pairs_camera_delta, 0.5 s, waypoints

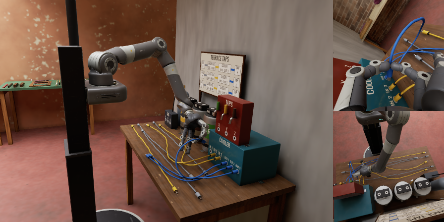R 183 151 1276, 25 67 -70, -69 63 36, 0, tips 0 -8 159, 30 117 163, 0 15 160, -30 117 163. Base. Camera 696, 2 -96 -28

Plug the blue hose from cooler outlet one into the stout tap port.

position x=+31 y=-3 z=-62 rotation rx=-8.8 ry=+3.3 rz=-31.6 thumb thumb_x=+0 thumb_y=+4 thumb_z=-3 index index_x=+0 index_y=+0 index_z=+1 middle middle_x=+0 middle_y=-5 middle_z=-2 ring ring_x=+0 ring_y=-1 ring_z=+0
